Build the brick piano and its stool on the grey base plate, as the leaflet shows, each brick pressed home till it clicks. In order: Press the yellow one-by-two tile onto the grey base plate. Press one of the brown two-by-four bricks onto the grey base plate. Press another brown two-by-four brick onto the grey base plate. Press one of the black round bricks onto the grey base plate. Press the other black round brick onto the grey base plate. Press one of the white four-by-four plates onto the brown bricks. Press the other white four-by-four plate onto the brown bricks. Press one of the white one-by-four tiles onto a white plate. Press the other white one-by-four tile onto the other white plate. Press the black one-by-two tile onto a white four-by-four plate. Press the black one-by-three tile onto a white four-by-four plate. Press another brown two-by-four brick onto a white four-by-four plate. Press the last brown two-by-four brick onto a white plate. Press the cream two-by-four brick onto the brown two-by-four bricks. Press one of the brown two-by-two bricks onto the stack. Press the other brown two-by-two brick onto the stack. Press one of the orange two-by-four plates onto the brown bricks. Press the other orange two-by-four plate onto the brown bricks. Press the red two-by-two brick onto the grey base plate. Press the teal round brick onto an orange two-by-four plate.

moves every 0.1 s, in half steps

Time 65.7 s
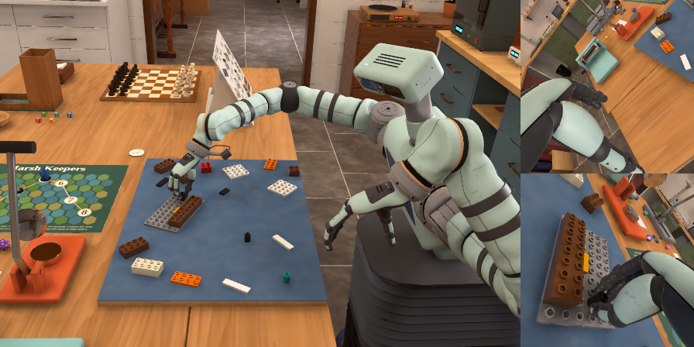C530 R450683538495600495422493438007t513529604i520551605m505547605e526635603 L539618404500600500600500502080t513510603i518411604m503410605e606627376

R503510503
R503512503
R501514501
R501508501
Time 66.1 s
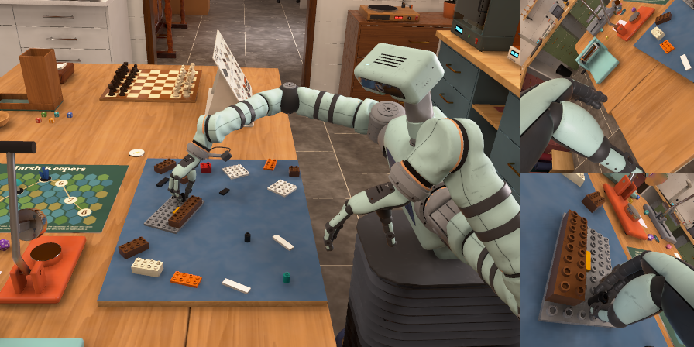C530 R450684538495600495422493438007t513529604i520550605m505548605e526635603 L539618404500600500600500502080t513510603i518411604m503410605e606627376

hold
R501504501
R501502501
R501500501
hold
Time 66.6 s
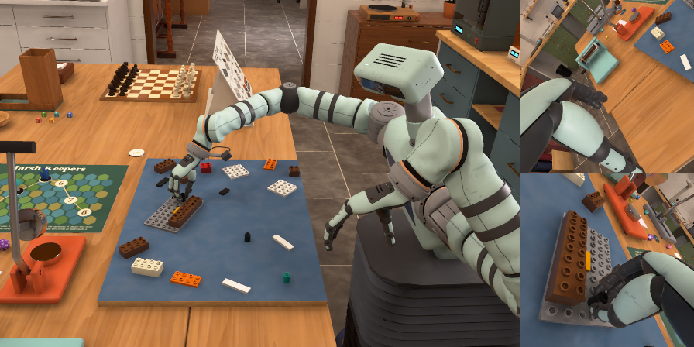C530 R450684538495600495422493438008t513529604i520551606m505548605e526635603 L539618404500600500600500502080t513510603i518411604m503410605e606627376

hold
Rt500507498i499495499m500497499
R501500501t500501500i500499500m500499500
R501498501t500499500i500501500m500501500
Rt500499500i500502500m500502500
Rt500498500i500502500m500503500
R503492503t500498500i500503500m500504500
